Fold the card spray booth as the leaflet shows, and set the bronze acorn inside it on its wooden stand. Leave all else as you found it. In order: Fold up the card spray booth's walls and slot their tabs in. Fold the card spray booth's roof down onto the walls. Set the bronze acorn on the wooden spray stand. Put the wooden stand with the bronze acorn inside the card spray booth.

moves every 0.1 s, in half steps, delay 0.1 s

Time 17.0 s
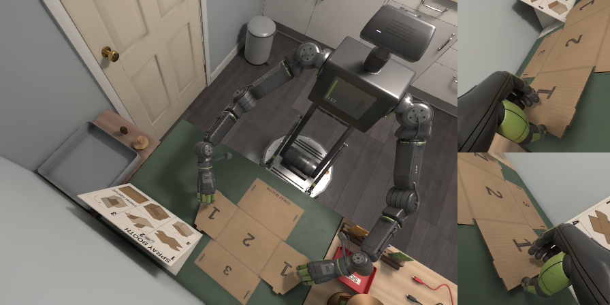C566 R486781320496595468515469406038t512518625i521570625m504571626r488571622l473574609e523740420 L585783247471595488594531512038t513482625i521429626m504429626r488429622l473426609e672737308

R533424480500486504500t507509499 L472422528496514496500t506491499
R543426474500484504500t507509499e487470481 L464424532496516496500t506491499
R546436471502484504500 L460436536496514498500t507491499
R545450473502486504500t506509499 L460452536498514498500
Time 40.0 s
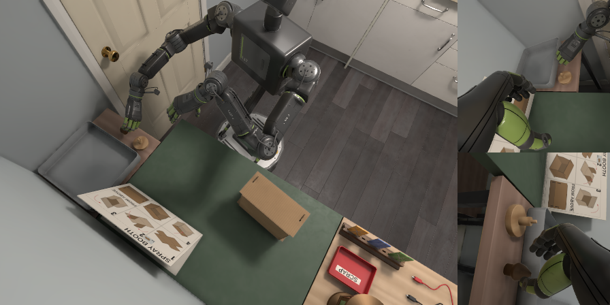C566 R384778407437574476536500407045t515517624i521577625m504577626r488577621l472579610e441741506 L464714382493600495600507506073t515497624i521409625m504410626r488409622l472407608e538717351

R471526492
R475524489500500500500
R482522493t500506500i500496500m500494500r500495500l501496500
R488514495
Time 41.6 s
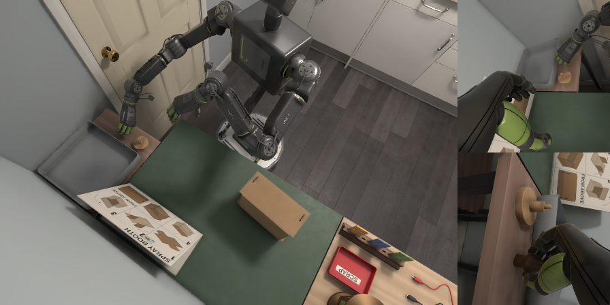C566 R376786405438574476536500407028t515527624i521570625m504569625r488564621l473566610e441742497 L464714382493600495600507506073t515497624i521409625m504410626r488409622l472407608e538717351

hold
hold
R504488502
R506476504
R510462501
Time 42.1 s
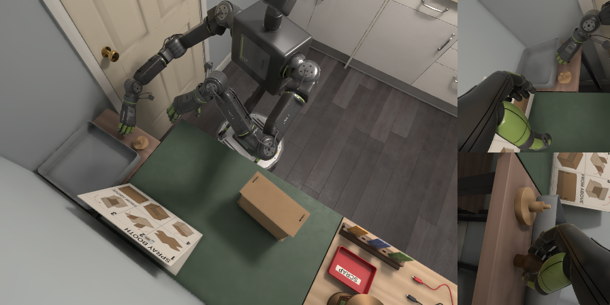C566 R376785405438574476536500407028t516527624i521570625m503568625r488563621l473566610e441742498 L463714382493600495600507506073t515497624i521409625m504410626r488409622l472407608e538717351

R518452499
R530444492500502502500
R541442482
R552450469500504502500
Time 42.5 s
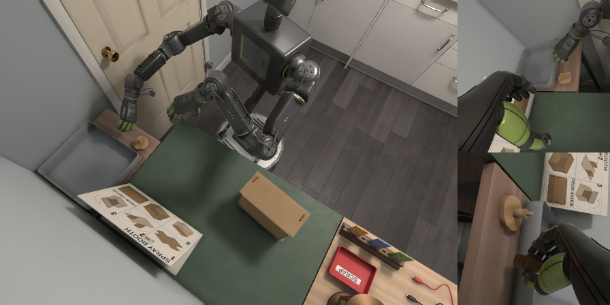C566 R381775404437574477535501406028t516527624i521570625m503568625r488563621l473566610e440740501 L464714382493600495600507506073t515497624i521409625m504410626r488409622l472407608e538717351

R560464459500506500500
R561480452500506500500
R555490453500504500500
R546498461500504500500
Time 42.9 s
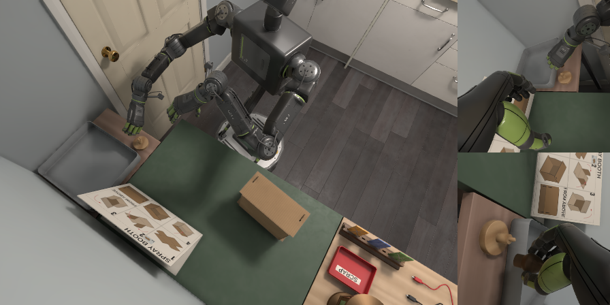C566 R392769395436574479532501405027t516527624i521570625m503568625r488563621l473566610e440741498 L464714382493600495600507506073t515497624i521409625m504410626r488409622l472407608e538717351

R532500472t500519494i499488497m501493498
R519500485
hold
hold
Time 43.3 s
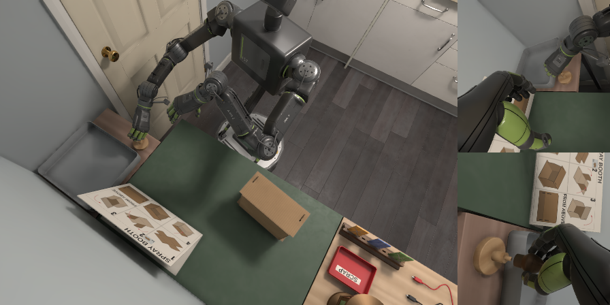C566 R398770390436574480530501405028t515527624i521570625m504568625r488563621l473566610e442744493 L464714381493600495600507506073t515497624i521409625m504410626r488409622l472407608e538717351

hold
hold
R502500500
hold
R504504502
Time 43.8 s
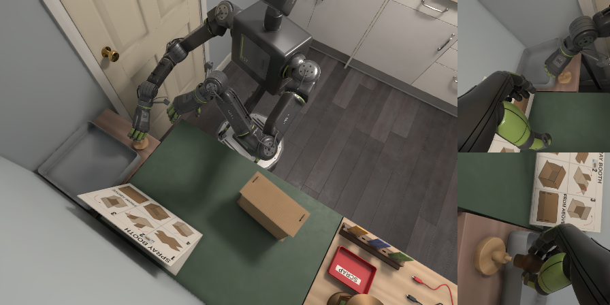C566 R398770390436574480530501405028t515527624i521570625m504568625r488563621l473566610e442744493 L464714382493600495600507506073t515497624i521409625m504410626r488409622l472407608e538717351

R502506502
R502508502
R502508500
R502510500
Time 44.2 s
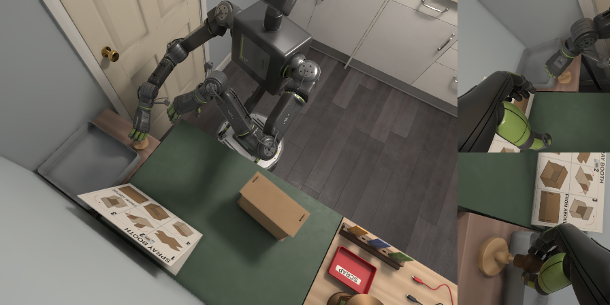C566 R398772390436574480530501405028t515527624i521570625m504568625r488563621l473566610e443744493 L464714382493600495600507506073t515497624i521409625m504410626r488409622l472407608e538717351

R502510500
R504510502
R504508502
R502506500
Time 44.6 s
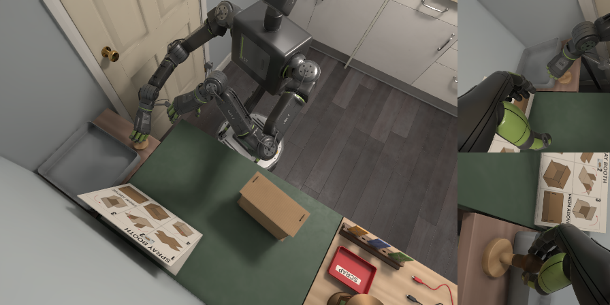C566 R398775390436574480530501405028t515527624i521570625m504568625r488563621l473566610e444745493 L464714382493600495600507506073t515497624i521409625m504410626r488409622l472407608e538717351

R502502500
hold
R502498502
hold
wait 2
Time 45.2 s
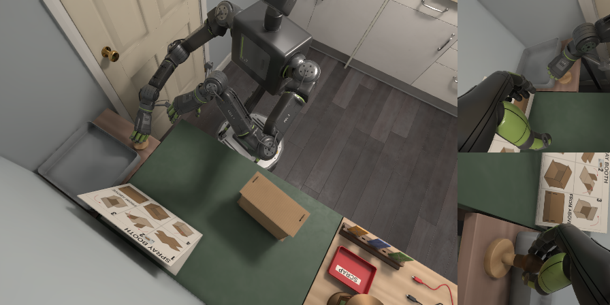C566 R398776390436574480530501405028t515527624i521570625m504568625r488563621l473566610e444746493 L464714382493600495600507506073t515497624i521409625m504410626r488409622l472407608e538717351

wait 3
R502498502t500510498i500494499m500496499
Rt501500500i500499500m500499500
Rt500498500i500502500m500502500r500502500l500502500
Rt500496500i500504500m500504500r500505500l500505500
Rt500493500i500507500m500508500r500511500l500512500
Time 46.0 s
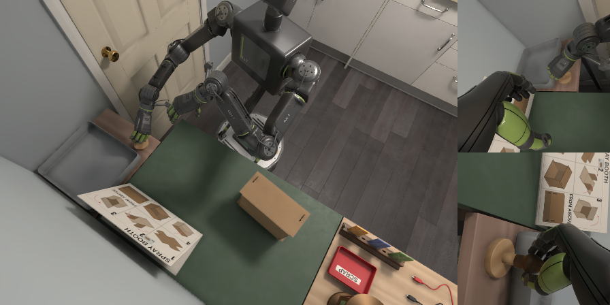C566 R398776390436574480530501405031t515525624i521571625m504569626r488564621l473566610e444746493 L464714382493600495600507506073t515497624i521409625m504410626r488409622l472407608e538717351

Rt500493500i500507500r500511500l500512500
Ri500502500m500504500
Rt500498500r500504500l500503499
R502498500
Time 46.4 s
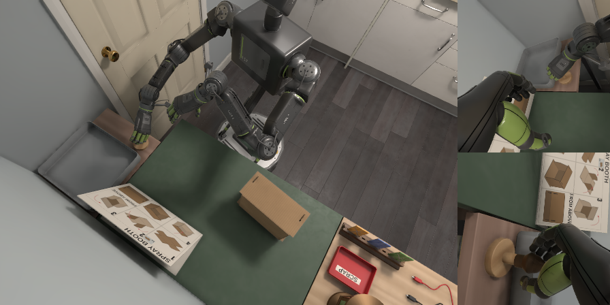C566 R398776390436574480530501405045t515518624i521578625m504577626r488575622l472579610e444746493 L464714382493600495600507506073t515497624i521409625m504410626r488409622l472407608e538717351

R502500500502500500500
R502504500502500498500
R502510500502500496500
R504516498502500492500
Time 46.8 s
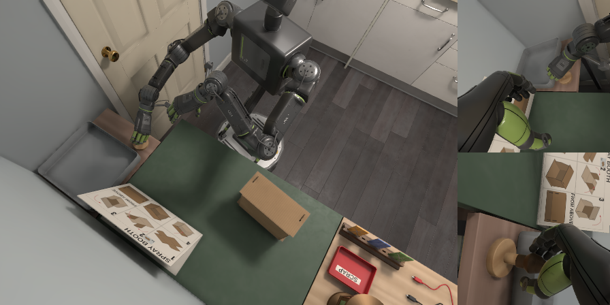C566 R398777390436575481530501405044t515517624i521577625m504577626r488577622l472579609e444746493 L464714382493600495600507506073t515497624i521409625m504410626r488409622l472407608e538717351

R504522498501500490500
R504526498501500490500
R504526498502500492500
R504520498502500494500t500505500i500495500m500494499r500495500l500494500
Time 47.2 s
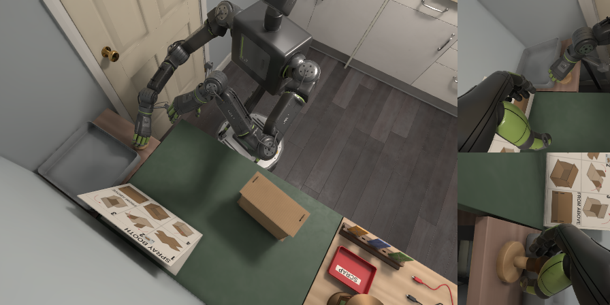C566 R398783390442579482530500405044t515517624i521577625m504577626r488577622l472579609e444746491 L464714382493600495600507506073t515497624i521409625m504410626r488409622l472407608e538717351

R502512500
R502504500t500505500i500495500r500495500l500494500
R502502502t500504500i500495500m500496500r500495500l500494500
Rt500504500i500495500m500496500r500495500l500495500
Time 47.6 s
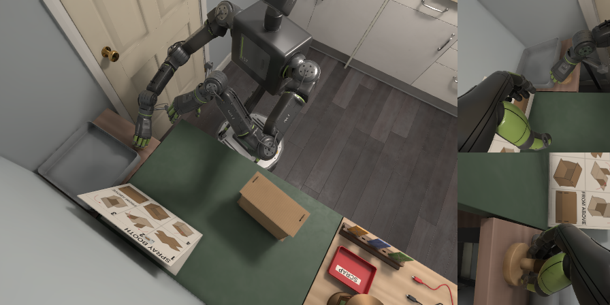C566 R398786390444581482530500405034t515522624i521571625m504571625r488571621l472573609e445746490 L464714382493600495600507506073t515497624i521409625m504410626r488409622l472407608e538717351

Ri500495500m500496500r500495500l500495500
Rt500504500i500495500m500496500r500495500l500495500
Rt500504500i500495500m500496500r500495500l500495500
Rt500504500i500495500m500496500r500495500l500495500
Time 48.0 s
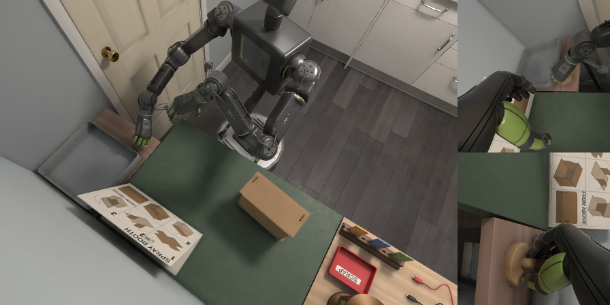C566 R398786390444581482530500405026t515526624i521566625m504567625r488566622l472567609e445746490 L464714382493600495600507506073t515497624i521409625m504410626r488409622l472407608e538717351

Rt500504500i500495500m500496500r500495500l500495500
Rt500504500i500495500m500496500r500495500l500496500
Rt500504500i500501500m500496500r500495500l500495500
Rt500501500i500498499m500501500
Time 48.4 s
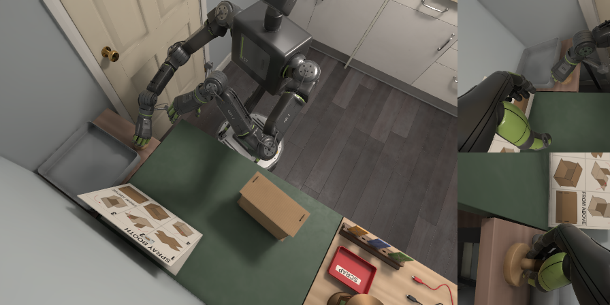C566 R398786390444581482530500405017t515530625i521561626m504562625r488559622l472560609e445746490 L464714382493600495600507506073t515497624i521409625m504410626r488409622l472407608e538717351

Rt501508497i500494498m500499499
Rt501516495i499489497m500497498l501500500
Rt502518494i499489497m500495498
Rr500499500
R502494500i499489496m501494498l500499500
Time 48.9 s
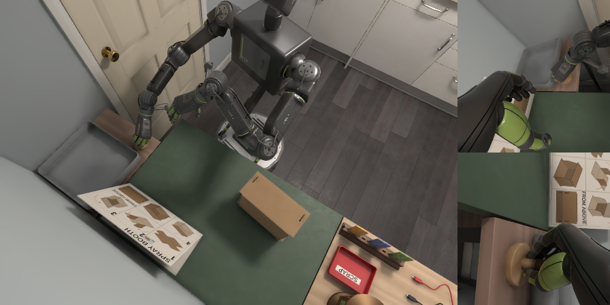C566 R398786390444581482530500405014t515532624i521561626m504562625r488556622l473558609e445746490 L464714382493600495600507506073t515497624i521409625m504410626r488409622l472407608e538717351

R504486500t501516495
R510480501
R520476505500502500500
R539474508e509512512
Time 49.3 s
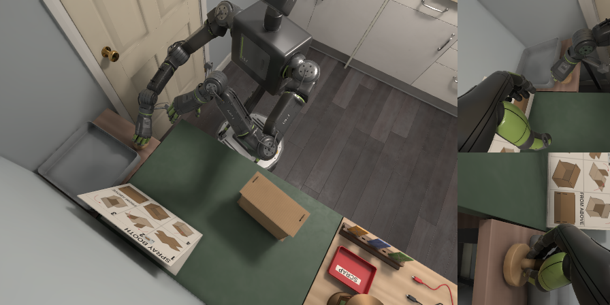C566 R399784390444581482530500405014t515532624i521560625m504562625r488556622l473557609e444746490 L464714382493600495600507506073t515497624i521409625m504410626r488409622l472407608e538717351

R555476511t502519494i500488496
R569480512t502520493
R577482516500502500500m500494498
R579486515
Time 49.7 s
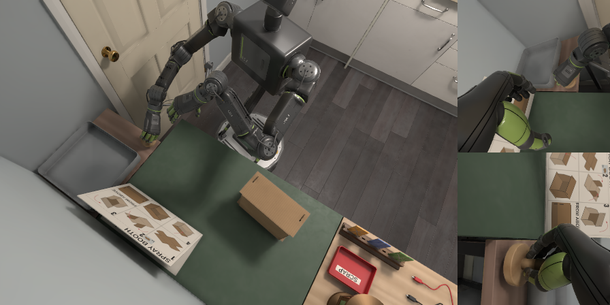C566 R412779392444581483529500404013t515533624i522560626m504562625r488556622l473557609e447749494 L464714382493600495600507506073t515497624i521409625m504410626r488409622l472407608e538717351

R573488514
R561490511
R545492507
R528494504
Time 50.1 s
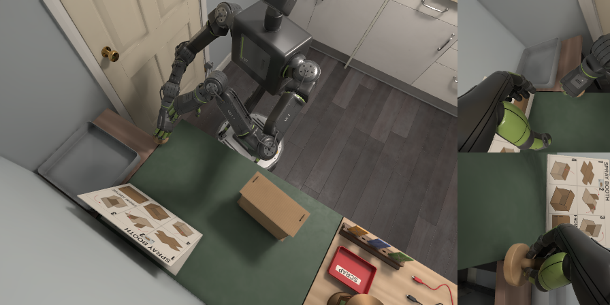C566 R426777395444581483529500404013t515533624i522561626m504562625r488556622l473557609e451753498 L464714382493600495600507506073t515497624i521409625m504410626r488409622l472407608e538717351

hold
hold
hold
B498502502
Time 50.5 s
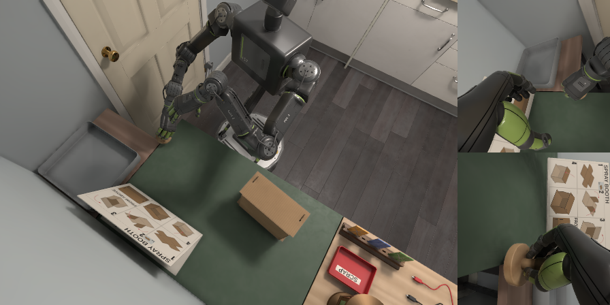C566 R428777395444581483529500404013t515533624i522561626m504562625r488556622l473557609e452754499 L464714382493600495600507506073t515497624i521409625m504410626r488409622l472407608e538717351

R502496502 B494509506
B487519512
Rt502518494i498487496m500492497 B479530519
B472538525
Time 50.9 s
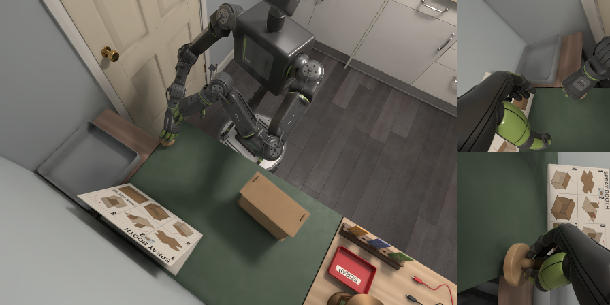C566 R435778391445581482531500405013t515533624i522561626m504562625r488556622l473557609e456754496 L471714379494600494599506508073t515497624i521409625m504410626r488409622l472407608e544717350

B468544530
B465549533
B463551534
B462551534
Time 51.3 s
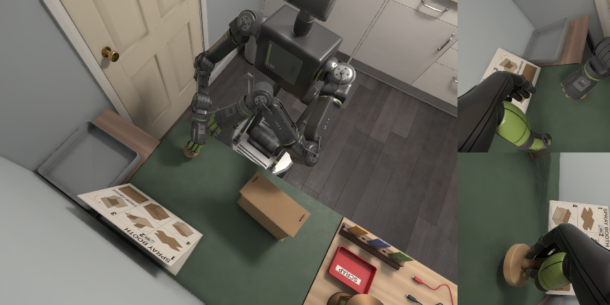C566 R464777378446581477539500408013t516533624i520560626m503561625r488556622l473557609e476754483 L500714368494600494598507517073t515497624i521409625m504410626r488409622l472407608e577717345

B463550534
B466546531
B471541527
B476534523
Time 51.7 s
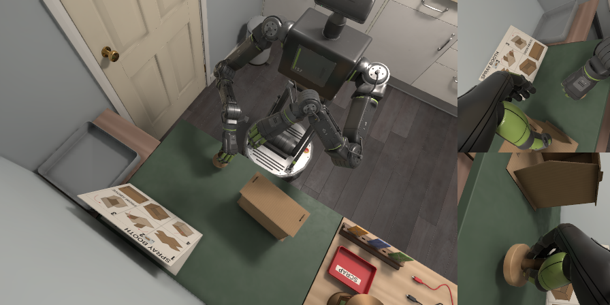C566 R503777364448581472548500413013t516533624i520560626m503561625r488556622l473557609e500754471 L541714358494600493596507527073t515497624i521409625m504410626r488409622l472407608e615717344

Rt500519493i500487495m501494497 B482525517
B489515510
hold
hold
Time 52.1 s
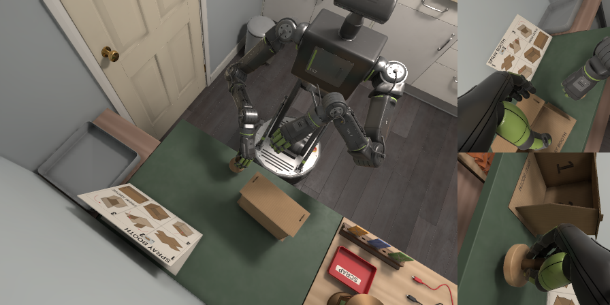C566 R519777359450581469552500415013t515533624i521560626m504562625r488556622l473557609e514754465 L557714355495600493595507532073t515497624i521409625m504410626r488409622l472407608e635717345

hold
hold
hold
hold
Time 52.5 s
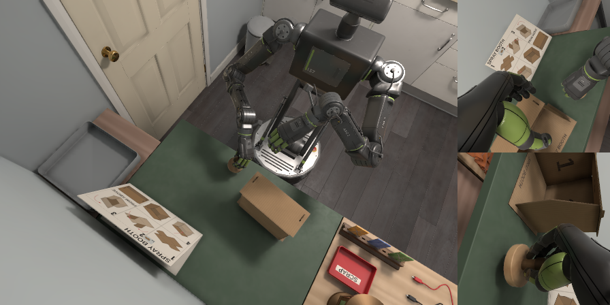C566 R517777359450581469552500415013t514533624i521560626m504562625r488556622l473557609e514754465 L555714355495600493595507531073t515497624i521409625m504410626r488409622l472407608e635717345

hold
hold
Rt503518494m500492497
hold
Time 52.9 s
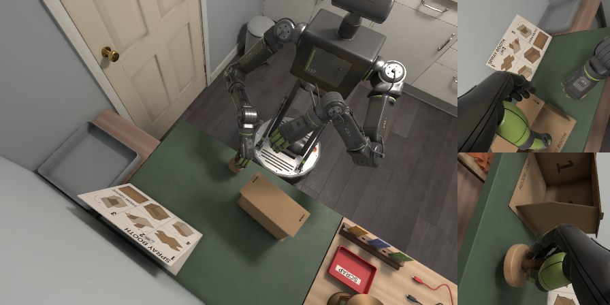C566 R518777360450581469552500415013t514533624i521560626m504562625r488556622l473557609e514754466 L556714355495600493595507532073t515497624i521409625m504410626r488409622l472407608e635717345

R506496502
R520498503
R540500504
R562500504500500498500
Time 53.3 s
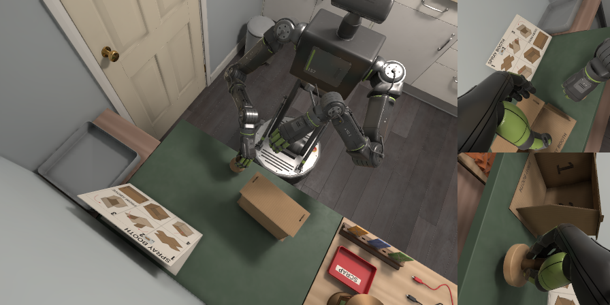C566 R520777360450581469552500415013t515532624i521560626m503561625r488556622l473557609e515754465 L556714355495600493595507532073t515497624i521409625m504410626r488409622l472407608e635717345

R580502503
R592504505500500498500
R596502502
R596504498500498498500
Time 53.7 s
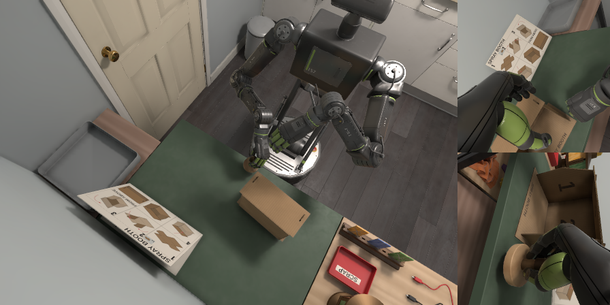C566 R538779360451582469552499415013t515532624i521560626m503561625r488556622l473557609e522759463 L556714355495600493595507531073t515497624i521409625m504410626r488409622l472407608e635717345

R592504491
R581504473500500498500
R567502452500500498500
R554502431
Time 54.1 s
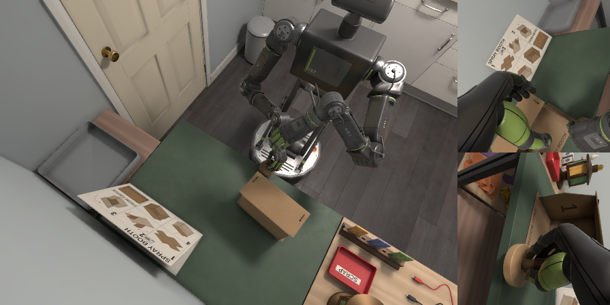C566 R556780356453582469553498415013t515532624i521560626m503561625r488556622l473557609e533764455 L556714355495600493595507532073t515497624i521409625m504410626r488409622l472407608e635717345

R545502419
R541502415
R535502416
R522502423t501519494e514460431
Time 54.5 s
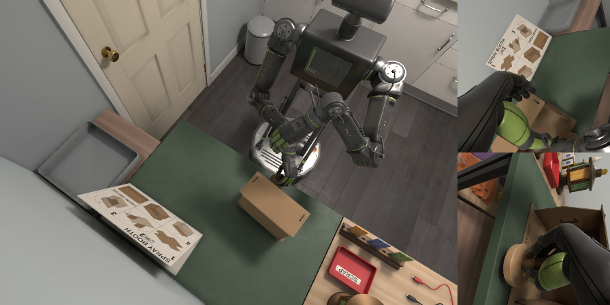C566 R566781338453583469553499415013t515532624i521560626m503561625r488556622l473557609e543761440 L556714355495600493595507532073t515497624i521409625m504410626r488409622l472407608e635717345

R504502430e488448437
R482502437e473444445
R469502444e469444454
R459502450e470444460
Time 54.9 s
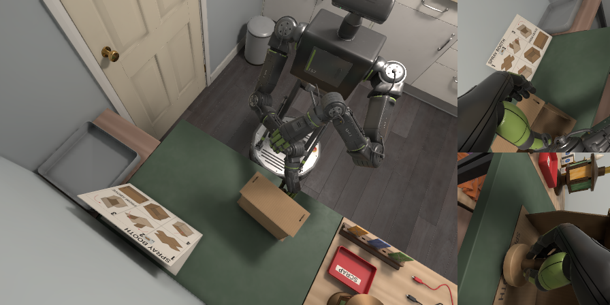C566 R566783322452582469553499415013t515532624i521560626m503561625r488556622l473557609e543751426 L556714355495600493595507532073t515497624i521409625m504410626r488409622l472407608e635717345

R457500454e474446463
R462502462e482452469
R470504472e491462476
R483504483e497474484
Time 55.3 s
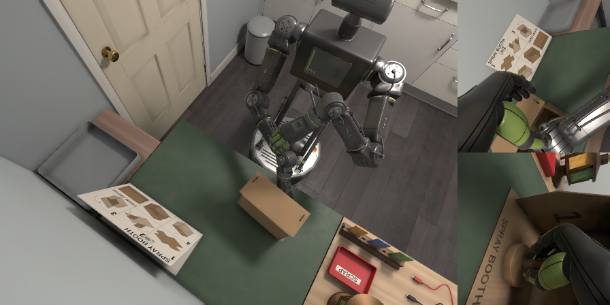C566 R558784313453582469553499415013t515532624i521560626m503561625r488556622l473557609e538740418 L556714355495600493595507532073t515497624i521409625m504410626r488409622l472407608e635717345

R492504492e499486490
R498504500e500490494
Re498492496
hold
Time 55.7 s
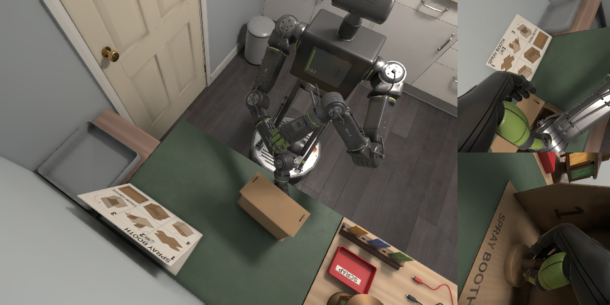C566 R556785310453582469553498415013t515532624i521560626m503561625r488556622l473557609e537736415 L556714355495600493595507531073t515497624i521409625m504410626r488409622l472407608e635717345

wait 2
R498500502t501514496i499492498m501495498
Rt500504499i500498499m500499499
Rt500499500i500501500m500501500r500501500l500501500
Rt500497500i500503500m500503500r500504500l500504500
Rt500495500i500506500m500505500r500507500l500507500
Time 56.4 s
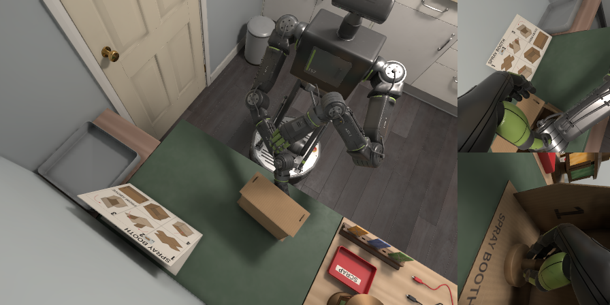C566 R556785310453582469553498415015t514531624i521561626m503562625r488556622l473557609e537736415 L556714355495600493595507532073t515497624i521409625m504410626r488409622l472407608e635717345

Rt501484499i500517499m500516499r500517500l499518501
Rt501486500m500512500l498517501
Rt501491500i500509500r500511500l500512500
Rt500498500r500507500l501506499
